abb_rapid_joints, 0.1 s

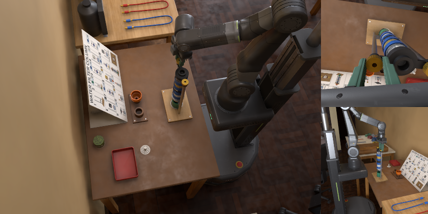R joints 15 1 111 0 68 -27, 310 -133 344, 0 0 -100, -21 98 0, 29. Torso joints 458. Base. Camera 579 608 1499, -11 -42 -90, -98 19 3
MoveAbsJ [14.7,1.4,110.6,0.2,67.9,-26.7], vmax, fine, tool0;
g_MoveTo 29.0;
Set_torso [457.7];
Set_base [0.0,0.0,0.0];

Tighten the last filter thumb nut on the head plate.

MoveAbsJ [14.8,1.4,110.7,0.1,67.8,-0.8], vmax, fine, tool0;
g_MoveTo 20.0;
Set_base [-0.2,0.1,0.0];
